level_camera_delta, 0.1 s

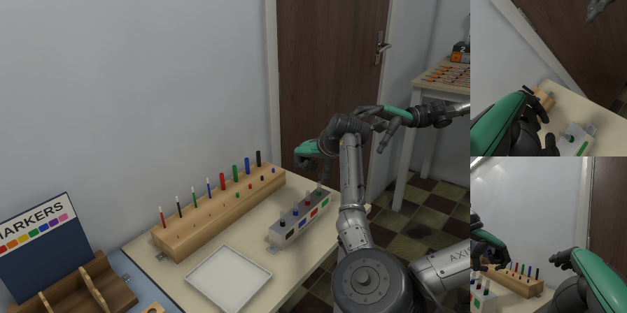R 327 469 855, -78 53 -34, -62 -70 35, 96, tips 15 -12 123, 21 106 124, 4 106 125, -13 107 122, -28 104 102. L 158 499 716, -5 100 8, 39 9 -92, 7, tips 17 -31 106, 18 -62 108, 7 -43 73, -9 -40 65, -22 -40 58. Base. Camera 610, -5 51 86, 100 10 0

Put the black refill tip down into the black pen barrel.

R500500500t500500500i500500500r500500500 L460487495500493500501t500500500i500499500m500500500r500500501l501500501 B500500500
